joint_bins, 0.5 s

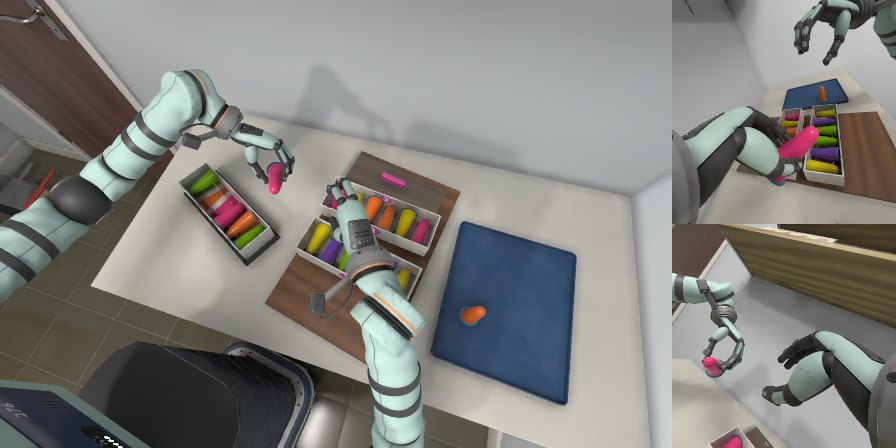R joints 31 37 4 123 78 -64 29, 521 -166 317, 45 60 -67, 66 28 69, 38, tips 13 14 104, 18 64 105, 3 65 105. L joints 72 23 -26 68 113 -97 23, 566 -10 246, -34 -31 -89, -55 83 -8, 23, tips 13 -21 104, 18 -56 105, 4 -58 105. Torso joints 237. Base. Camera 317 -292 760, 36 22 -91, 43 -90 -5

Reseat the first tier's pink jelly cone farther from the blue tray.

128 113 130 116 143 157 81 121 128 128 128 128 128 128 128 128 128 164 111 107 107 102 146 208 28 128 128 128 128 128 128 128 128 128 128 128 128 128
